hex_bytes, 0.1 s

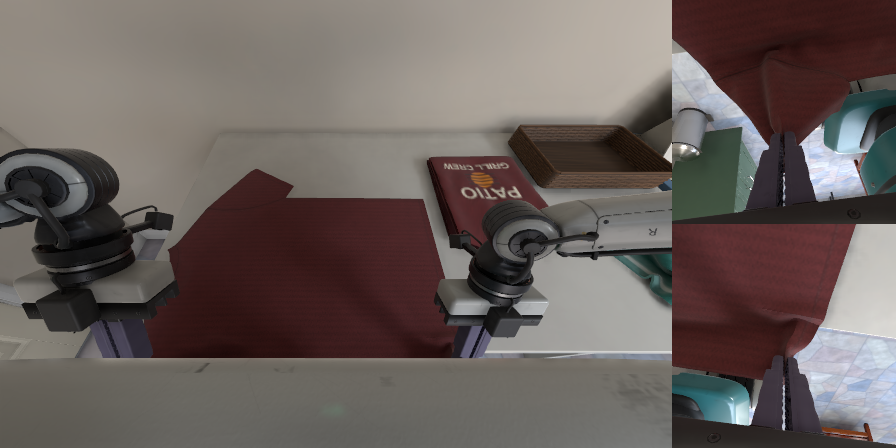R 219 454 28, 0 88 -47, 100 0 0, 4. L -258 359 1, 0 80 -60, 100 0 0, 3. Base. Head 0 55. Camera 1314, 0 82 57, 100 0 0

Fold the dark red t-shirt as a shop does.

800800800800800800FBE800800800800800800FB2800800800800800
